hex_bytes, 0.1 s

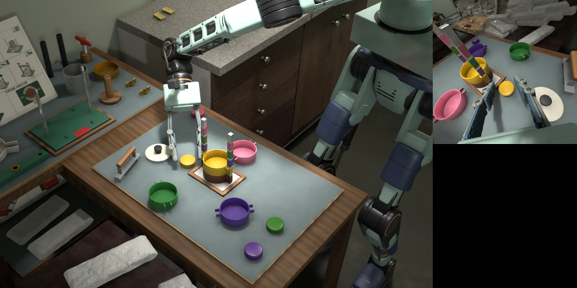R -75 908 1019, 11 63 -77, -99 0 -14, 51. Base. Camera 955, 0 65 76, 100 0 0

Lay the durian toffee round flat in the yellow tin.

8037FE7FB800800800BE5800800800
